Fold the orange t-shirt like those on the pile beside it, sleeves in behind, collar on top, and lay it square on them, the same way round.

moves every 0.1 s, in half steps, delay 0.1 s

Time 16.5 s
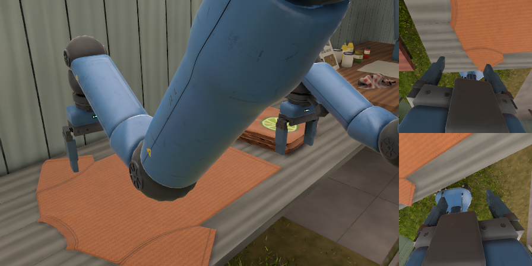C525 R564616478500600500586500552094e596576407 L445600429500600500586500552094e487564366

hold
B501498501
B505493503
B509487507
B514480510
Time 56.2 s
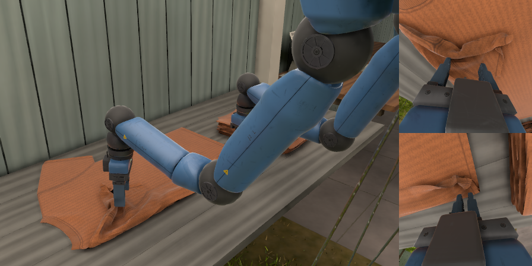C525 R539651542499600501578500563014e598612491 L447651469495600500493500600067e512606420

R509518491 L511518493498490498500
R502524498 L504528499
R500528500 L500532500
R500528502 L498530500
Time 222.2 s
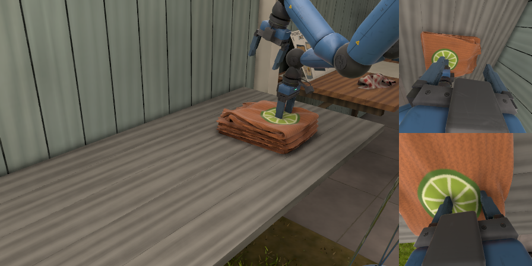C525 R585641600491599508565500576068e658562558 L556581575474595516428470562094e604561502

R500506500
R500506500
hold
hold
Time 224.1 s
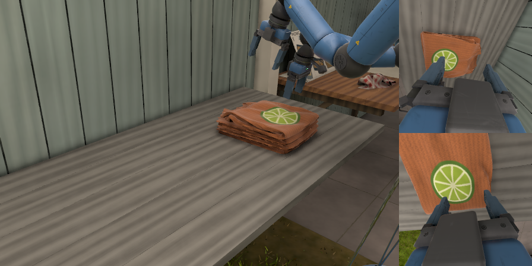C525 R592617596485598513565500576085e669569552 L556581575474595516428470562094e604561502

R539420481502500502500
R534424482
R528432485502500500500
R522442489
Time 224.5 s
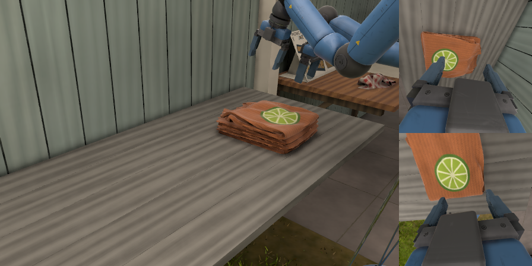C525 R600600592483598514565500576094e675571549 L556581575474595516428470562094e604561502

R515458492
R509472495
R504486499
hold
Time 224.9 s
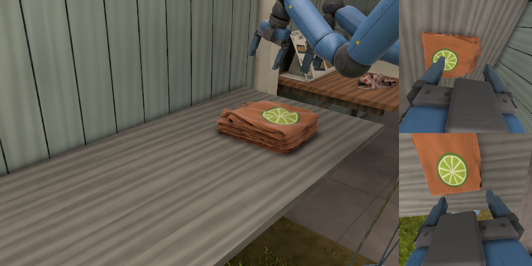C525 R603592591483597515565500576094e675571549 L556581575474595516428470562094e604561502

hold
hold
hold
hold
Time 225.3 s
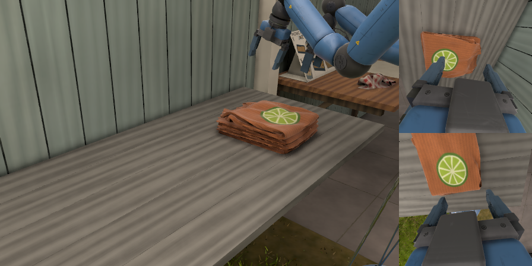C525 R603592591483598514565500576094e675571549 L556581575474595516428470562094e604561502

hold
hold
hold
hold
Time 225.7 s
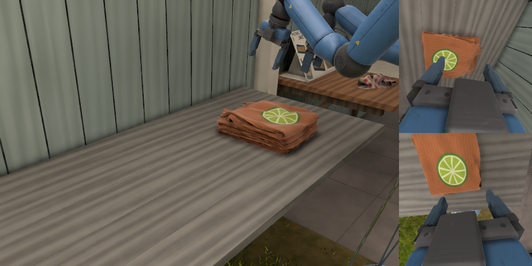C525 R603592591483598514565500576094e675571549 L556581575474595516428470562094e604561502

done
